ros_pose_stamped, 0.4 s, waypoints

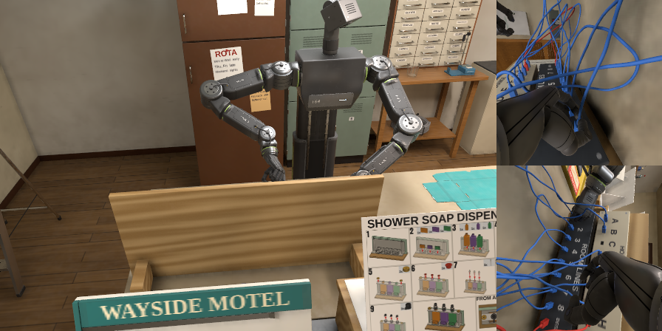R 465 -303 185, 56 -47 -68, 64 77 -1, 16, tips 14 19 90, 14 60 91, 5 37 62, -9 34 55, -18 33 50. L 595 -69 70, 73 -4 -68, 4 100 -2, 0, tips 19 -32 89, 17 -47 90, 5 -37 59, -8 -34 53, -18 -33 48. Base. Camera 1599 -432 1019, -84 4 -54, 7 100 -4
right_pose: {position: {x: 0.4654, y: -0.3032, z: 0.1849}, orientation: {x: 0.312, y: 0.862, z: -0.139, w: 0.375}}
right_gripper: {position: 0.0164}
right_thumb: {thumb_x: 0.0141, thumb_y: 0.0192, thumb_z: 0.0902}
right_index: {index_x: 0.0139, index_y: 0.0596, index_z: 0.0913}
right_middle: {middle_x: 0.0052, middle_y: 0.0368, middle_z: 0.0624}
right_ring: {ring_x: -0.0086, ring_y: 0.0341, ring_z: 0.0551}
right_little: {little_x: -0.0177, little_y: 0.0327, little_z: 0.0498}
left_pose: {position: {x: 0.5949, y: -0.0693, z: 0.0702}, orientation: {x: 0.015, y: 0.917, z: -0.018, w: 0.397}}
left_gripper: {position: 0.0000}
left_thumb: {thumb_x: 0.0187, thumb_y: -0.0322, thumb_z: 0.0888}
left_index: {index_x: 0.0172, index_y: -0.0474, index_z: 0.0899}
left_middle: {middle_x: 0.0053, middle_y: -0.0366, middle_z: 0.0593}
left_ring: {ring_x: -0.0082, ring_y: -0.0340, ring_z: 0.0528}
left_little: {little_x: -0.0179, little_y: -0.0330, little_z: 0.0480}
base: {forward: 0.0000, left: 0.0000, turn_left: 0.000}

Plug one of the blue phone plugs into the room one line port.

right_pose: {position: {x: 0.4673, y: -0.3034, z: 0.1837}, orientation: {x: 0.312, y: 0.862, z: -0.140, w: 0.374}}
right_gripper: {position: 0.0163}
right_thumb: {thumb_x: 0.0142, thumb_y: 0.0191, thumb_z: 0.0904}
right_index: {index_x: 0.0138, index_y: 0.0595, index_z: 0.0913}
right_middle: {middle_x: 0.0052, middle_y: 0.0368, middle_z: 0.0625}
right_ring: {ring_x: -0.0087, ring_y: 0.0342, ring_z: 0.0552}
right_little: {little_x: -0.0174, little_y: 0.0327, little_z: 0.0498}
left_pose: {position: {x: 0.5960, y: -0.0680, z: 0.0694}, orientation: {x: 0.014, y: 0.917, z: -0.015, w: 0.397}}
left_gripper: {position: 0.0004}
left_thumb: {thumb_x: 0.0151, thumb_y: -0.0313, thumb_z: 0.0887}
left_index: {index_x: 0.0158, index_y: -0.0479, index_z: 0.0897}
left_middle: {middle_x: 0.0054, middle_y: -0.0356, middle_z: 0.0604}
left_ring: {ring_x: -0.0081, ring_y: -0.0340, ring_z: 0.0537}
left_little: {little_x: -0.0174, little_y: -0.0331, little_z: 0.0478}
base: {forward: 0.0002, left: 0.0000, turn_left: 0.000}
